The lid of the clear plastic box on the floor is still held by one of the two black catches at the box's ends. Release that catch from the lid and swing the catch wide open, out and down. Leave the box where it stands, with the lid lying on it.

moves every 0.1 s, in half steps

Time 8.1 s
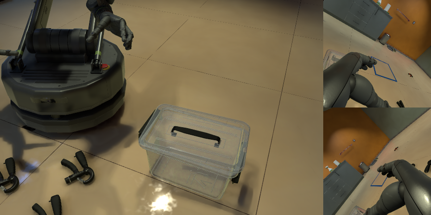C538 R380611447599503483484487402096t515488623i521606624m504606625r487607622l472604602e312571536 L460597457479526406403510524096t515512623i521394624m504394625r487393622l472396602e472547566

hold
Lt500501499i500498499
Lt500508497i500491496m500495498r500498499
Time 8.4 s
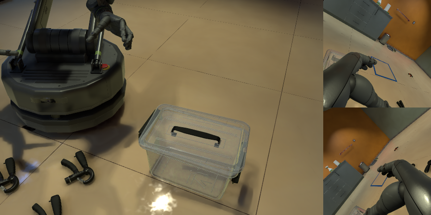C538 R380611447599503483484487402096t515488623i521606624m504606625r487607622l472604602e312571536 L460597457479526406403510524096t515512623i521394624m504394625r487393622l472396602e472547566

Lt499515492i500484491m500490494r500492495l499495497
Lt501520487i500478485m500481487r500485490l499489492
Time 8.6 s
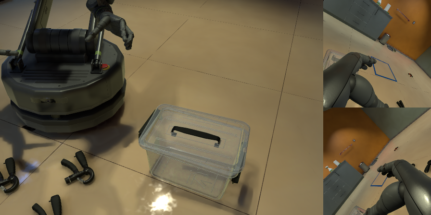C538 R380611447599503483484487402096t515488623i521606624m504606625r487607622l472604602e312571536 L460597457479526406403510524096t515519620i521389622m504389623r487391620l472395602e472547566

Lt501517486m500481486r500483488l498482484
Lt499510491i500490490m500487490l499487487
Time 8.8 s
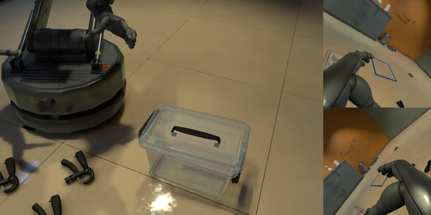C538 R380611447599503483484487402096t515488623i521606624m504606625r487607622l472604602e312571536 L460597457479526406403510524096t516528614i521377615m504380616r487382615l471388597e472547566

Lt499506494i500495494m500493494r500492494
Lr500494495l499496495
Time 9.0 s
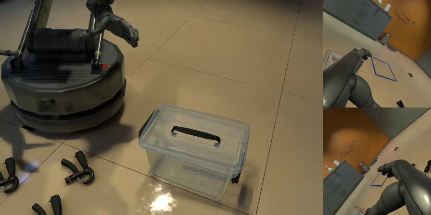C538 R380611447599503483484487402096t515488623i521606624m504606625r487607622l472604602e312571536 L460597457479526406403510524096t515536607i521371608m504371609r487374608l471379589e472547566

Lt501499500i500501501m500501501r500498498l500499499
L508506494504498496500t500494506i500508507m500507506r500508506l501507507
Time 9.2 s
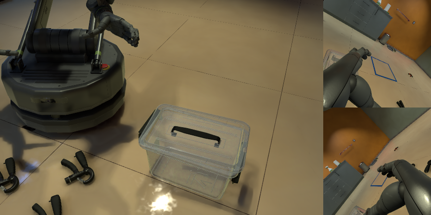C538 R380611447599503483484487402096t515488623i521606624m504606625r487607622l472604602e312571536 L460597457479526406403510524096t515536606i521371607m504370608r487370606l470378588e472547566

L521520483507496490500t500488510i500512510m500512510r500512510l502512511
R500498500 L537534470515494483500t500489509i500513510m500512510r500511509l501511510
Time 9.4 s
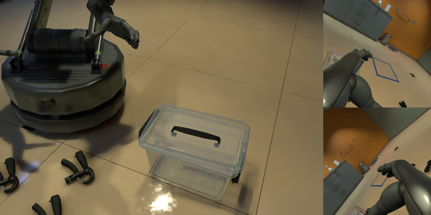C538 R380611447599503483484487402096t515488623i521606624m504606625r487607622l472604602e312571536 L462599456480528406403511523096t515533610i521375611m504374612r487375609l471382592e471548565

L546546462523494481500t500490506i500513509m500513509r500512508l500505504e481536481
L548548460529494481500t500494503i500507504m500506504r500506504l500504503e497536474
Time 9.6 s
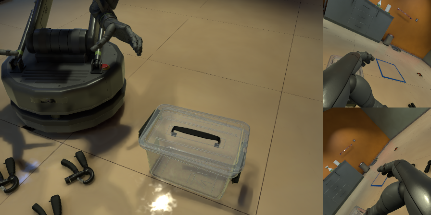C538 R380611447599503483484487402096t515488623i521606624m504606625r487607622l472604602e312571536 L468605452486538408404517522096t515524617i521385619m504384620r487384617l472390599e469552563

L546548462533494480500t500496502i500506503m500507503r500506503e497536472
L542546464535494480500t500496502m500504502e497536470
